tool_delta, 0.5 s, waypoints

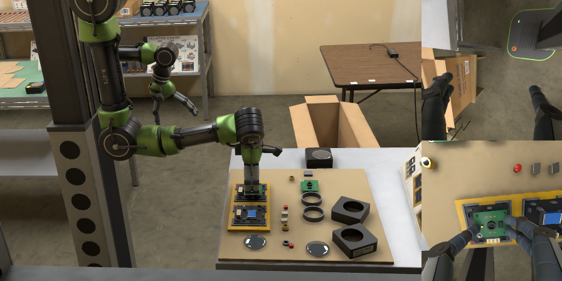R 72 778 1245, 0 100 0, -10 0 -99, 41, tips 0 -28 145, 12 30 147, -12 30 147. L -171 731 1646, 33 94 -4, -94 34 11, 126, tips 0 75 145, 12 -74 147, -12 -74 147. Base. Camera 1762, -3 45 89, 100 6 0

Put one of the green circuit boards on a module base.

R500500502500500500506t500495500i500502500m500502500 L500500500500500500500 B500500500
